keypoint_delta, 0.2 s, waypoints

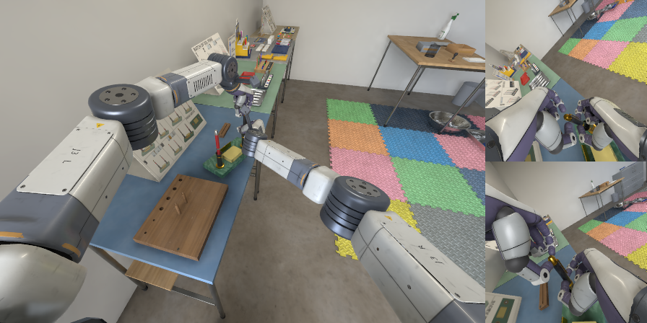R 4 453 683, -57 44 70, 78 0 63, 1, tips 18 34 106, 19 55 108, 7 45 63, -11 44 55, -22 42 50. L 6 396 679, -1 100 -2, -53 -3 -85, 11, tips 18 -28 107, 17 -65 108, 7 -43 71, -10 -40 63, -22 -40 57. Head 12 44. Camera 1350, 0 69 72, 100 0 0

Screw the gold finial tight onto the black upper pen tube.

R501500500502500503495500497t502518490i503484489m500500500r500500500l500500500 L499500499513500501491500500t500495500i501502500m499500503r500500502l501501503
